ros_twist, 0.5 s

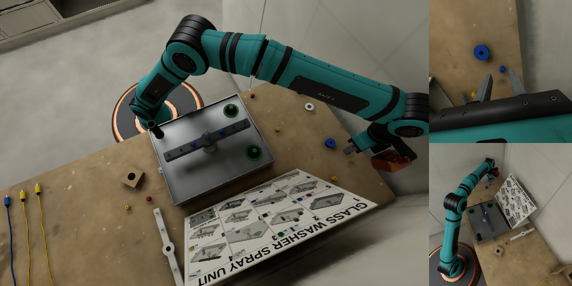R 635 695 50, 0 -1 -100, -12 99 -1, 36. Camera 725 220 712, -36 6 -93, 29 95 -6

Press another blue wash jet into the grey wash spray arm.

twist: {linear: {x: 0.000, y: 0.001, z: -0.024}, angular: {x: 0.00, y: 0.00, z: 0.00}}
gripper: {position: 0.036}
